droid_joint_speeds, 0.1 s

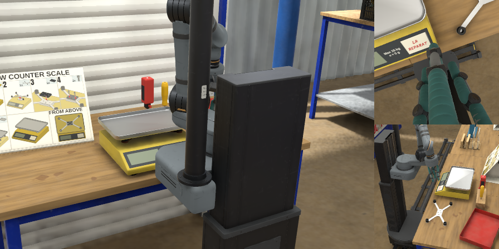R joints -12 68 -16 144 -4 55 -100, 351 -103 180, 16 -1 -99, 38 -92 7, 40. Torso joints 723. Base. Camera -965 716 768, 80 -46 -37, -49 -87 3

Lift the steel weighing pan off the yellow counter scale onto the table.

[-1.27, 0.39, 0.32, -0.27, 0.03, -0.26, 0.80, 0.69, -0.003, 0.000, 0.000, 0.00]
